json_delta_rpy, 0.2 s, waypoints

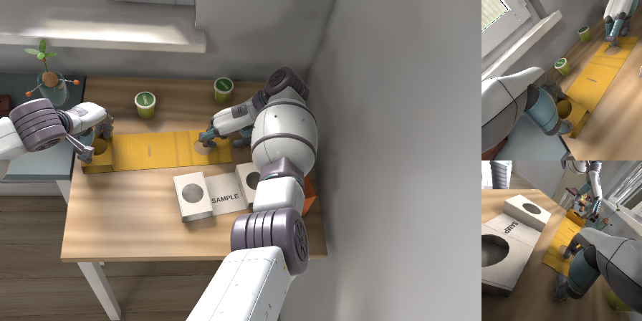R 735 -113 1, -5 10 -99, -42 90 11, 27, tips 24 26 133, 25 91 135, 8 55 93. L 588 178 58, 0 -1 -100, -100 4 0, 62, tips 21 -16 153, 30 -99 155, 6 -99 154. Base. Camera 74 -228 1051, 52 5 -86, 29 -95 12

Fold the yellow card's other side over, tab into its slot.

{"right": {"position": {"x": 1.0, "y": 5.8, "z": 0.6}, "rotation": {"roll": -0.2, "pitch": 0.0, "yaw": -0.7}, "grip": 0.23, "thumb": {"thumb_x": 1.0, "thumb_y": -0.8, "thumb_z": 0.8}, "index": {"index_x": 0.0, "index_y": 0.1, "index_z": 0.0}, "middle": {"middle_x": 0.0, "middle_y": 0.0, "middle_z": -0.8}}, "left": {"position": {"x": -1.0, "y": 1.1, "z": -12.9}, "rotation": {"roll": 0.3, "pitch": 0.2, "yaw": 0.0}, "thumb": {"thumb_x": 0.1, "thumb_y": -0.2, "thumb_z": 0.3}, "index": {"index_x": 0.0, "index_y": -0.5, "index_z": 0.2}, "middle": {"middle_x": 0.0, "middle_y": -1.1, "middle_z": 1.0}}, "base": {"forward": -0.2, "left": -0.2, "turn_left": 0.0}}
